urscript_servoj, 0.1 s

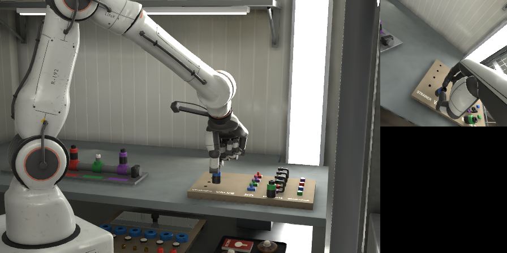R joints 19 8 119 37 44 -96, 581 -61 70, 0 0 -100, 87 50 0, 7, tips 24 46 154, 26 85 157, 9 64 89, -15 61 80, -31 60 72. Torso joints 459. Base. Camera -445 -993 472, 69 70 -19, 71 -70 1
servoj([0.3391, 0.1383, 2.0687, 0.6400, 0.7718, -1.6736])
rq_move(242)
set_thumb([0.024, 0.046, 0.154])
set_index([0.026, 0.085, 0.157])
set_middle([0.009, 0.064, 0.089])
set_ring([-0.015, 0.061, 0.080])
set_little([-0.031, 0.060, 0.072])
set_torso([0.459])
set_base([0.000, 0.000, 0.0000])

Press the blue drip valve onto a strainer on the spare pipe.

servoj([0.2871, 0.0636, 2.1059, 0.5964, 0.7663, -1.5783])
rq_move(255)
set_thumb([0.025, 0.056, 0.150])
set_index([0.027, 0.076, 0.153])
set_little([-0.030, 0.059, 0.073])
